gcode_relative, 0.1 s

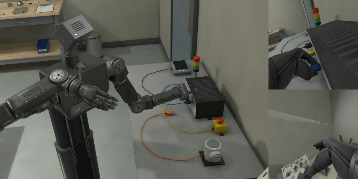R 448 -95 625, 52 66 -53, 85 -34 40, 81, tips 13 -10 103, 18 89 104, 3 90 105, -11 90 102, -24 88 86. L 165 714 62, 20 34 -92, 85 -52 -1, 11, tips 8 -28 103, 19 -51 106, 6 -53 105, -9 -36 47, -18 -35 42. Base. Camera 1172 -608 1224, -64 55 -54, 68 73 -6

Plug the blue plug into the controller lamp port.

T2 G91 G1 X-3.3 Y-2.3 Z0.0 A-0.1 B0.1 C-0.5 S0.0
T2 M100 (thumb) 0.1 0.9 0.4
T2 M100 (index) 0.3 -1.2 -0.4
